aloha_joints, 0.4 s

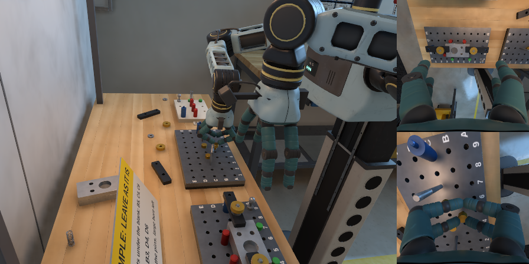R joints 71 28 -92 110 -109 94 95, 369 -70 43, -2 -14 -99, -98 19 0, 0, tips 19 -6 108, 19 7 108, -19 11 109, -19 -12 108. L joints 134 71 -120 118 -73 94 -47, 402 301 251, 0 0 -100, 0 -100 0, 112, tips 19 66 131, 19 -66 131, -19 -66 131, -19 66 131. Torso joints 739. Base. Camera 605 666 516, -20 -84 -50, -98 18 9
[2.332, 1.246, -2.103, 2.055, -1.280, 1.641, -0.813, 1.00, 0.019, 0.066, 0.131, 0.019, -0.066, 0.131, -0.019, -0.066, 0.131, -0.019, 0.066, 0.131, 1.247, 0.483, -1.609, 1.926, -1.900, 1.634, 1.658, 0.00, 0.019, -0.006, 0.108, 0.019, 0.007, 0.108, -0.019, 0.011, 0.109, -0.019, -0.012, 0.108, 0.739, 0.000, 0.000, 0.000]

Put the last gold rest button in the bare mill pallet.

[2.332, 1.246, -2.103, 2.055, -1.280, 1.641, -0.813, 1.00, 0.019, 0.066, 0.131, 0.019, -0.066, 0.131, -0.019, -0.066, 0.131, -0.019, 0.066, 0.131, 1.240, 0.470, -1.615, 1.910, -1.908, 1.627, 1.657, 0.00, 0.019, -0.005, 0.108, 0.019, 0.005, 0.107, -0.019, 0.009, 0.107, -0.019, -0.010, 0.107, 0.739, 0.000, 0.000, 0.000]
